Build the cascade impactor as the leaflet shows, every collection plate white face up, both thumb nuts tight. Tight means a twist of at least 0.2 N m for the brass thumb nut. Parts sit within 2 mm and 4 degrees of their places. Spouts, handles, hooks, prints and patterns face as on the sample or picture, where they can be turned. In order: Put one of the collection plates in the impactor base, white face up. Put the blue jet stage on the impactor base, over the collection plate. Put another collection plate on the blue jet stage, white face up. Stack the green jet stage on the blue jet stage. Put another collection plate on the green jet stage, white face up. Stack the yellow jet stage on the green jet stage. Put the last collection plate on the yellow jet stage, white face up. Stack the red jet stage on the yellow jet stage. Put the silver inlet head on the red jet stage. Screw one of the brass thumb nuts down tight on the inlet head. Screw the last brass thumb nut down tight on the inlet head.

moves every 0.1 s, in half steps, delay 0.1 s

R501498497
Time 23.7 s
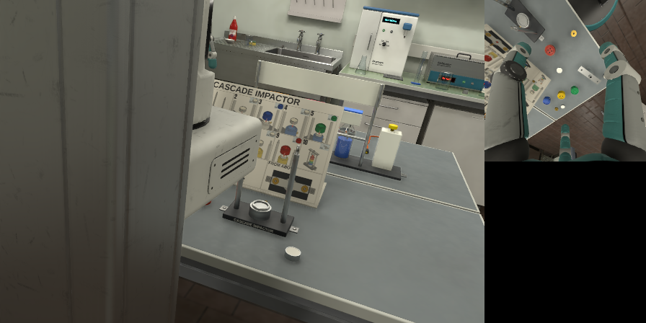C523 R468537484500600500411500546158t500410647i585472647m553573647r447573647l415472647e474426394

R495504498t500504500i496501500m498497500r502497500l504501500
R486516497500504500500t500507500i493502500m496494500r504494500l507502500
R468534495500508500500t500510500i491503500m494492500r506492500l509503500
R451550496500510500500t500510500i490503500m494491500r506491500l510503500
R436566495501516502500t500509500i490504500m494491500r506491500l510504500
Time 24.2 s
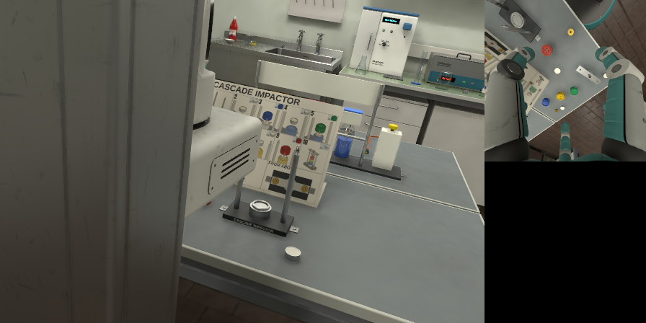C523 R461544484500600500413501550143t500420647i576475647m547564647r453564647l424475647e472427398

R425580495501520502500t500507500i490504500m494491500r506491500l510504500
R418588494502524499500t500505500i490504500m493491500r507491500l510504500
R414590495502526499500t500505500i490503500m493491500r507491500l510503500
R414588495501528502500t500506500i490503500m493491500r507491500l511503500
R416588494501530502500t500507500i489503500m493491500r507491500l511503500
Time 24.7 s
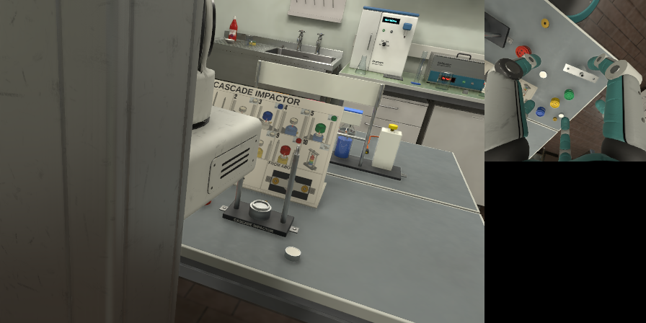C523 R439567483501600500427501568115t500430647i561480647m537551647r463551647l439480647e461435412

R416588494501530502500t500508500i489503500m493491500r507491500l511503500
R416588494501530502500t500509500i489503500m493491500r507491500l511504500
R415588497501528502500t500509500i489504500m493490500r507490500l511504500
R415588497503528501500t500509500i495502500m497496500r503496500l505502500
R417586496503526501500t500509500i495502500m497496500r503496500l505502500
